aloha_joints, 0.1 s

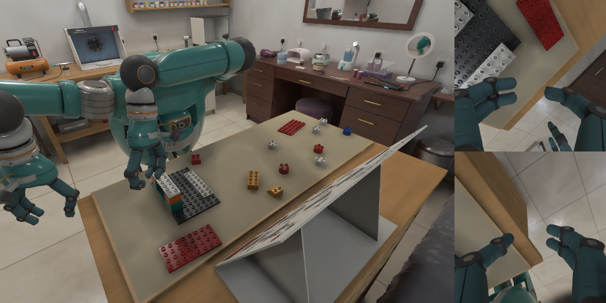R joints 109 115 -71 119 -71 94 -31, 381 -425 954, -2 -4 -100, -48 -88 5, 48, tips 0 -33 146, 12 32 147, -12 32 147. L joints 141 14 -79 70 -79 78 40, 456 -234 984, 19 -21 -96, 64 -71 29, 36, tips 0 27 129, 12 -26 131, -12 -26 131. Torso joints 372. Base. Camera 886 -332 1334, -66 50 -56, 62 79 -2
[2.463, 0.243, -1.386, 1.225, -1.373, 1.356, 0.697, 0.28, 0.000, 0.027, 0.129, 0.012, -0.026, 0.131, -0.012, -0.026, 0.131, 1.908, 2.013, -1.246, 2.076, -1.247, 1.646, -0.533, 0.38, 0.000, -0.033, 0.146, 0.012, 0.032, 0.147, -0.012, 0.032, 0.147, 0.372, 0.000, 0.000, 0.000]

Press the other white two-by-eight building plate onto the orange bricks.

[2.464, 0.246, -1.388, 1.231, -1.380, 1.349, 0.710, 0.29, 0.000, 0.028, 0.129, 0.012, -0.025, 0.131, -0.012, -0.026, 0.131, 1.908, 2.014, -1.246, 2.077, -1.246, 1.646, -0.534, 0.38, 0.000, -0.034, 0.146, 0.012, 0.032, 0.147, -0.012, 0.032, 0.147, 0.372, 0.000, 0.000, 0.000]
